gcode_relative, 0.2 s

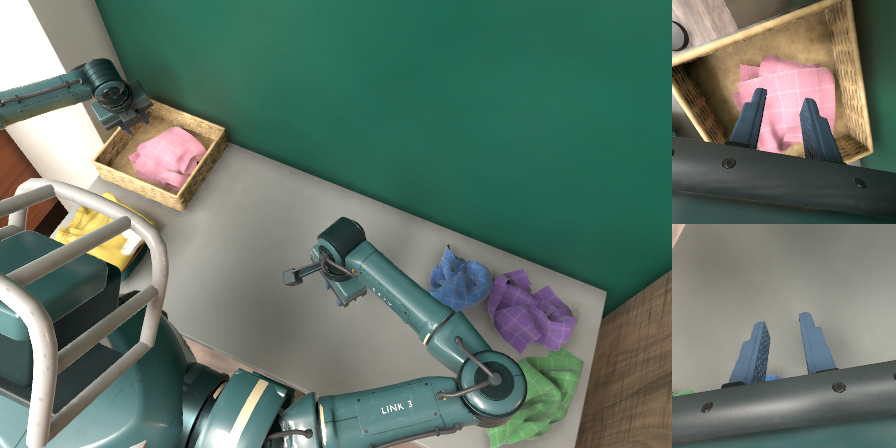R 360 -220 939, 0 0 -100, 56 83 0, 30. L 562 356 911, 25 12 -96, 82 -55 14, 33. Base. Camera -15 -329 1911, 46 15 -88, 39 -92 5

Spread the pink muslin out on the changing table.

T2 G91 G1 X2.7 Y3.1 Z-4.5 A-1.5 B-0.6 C6.6 S33.3
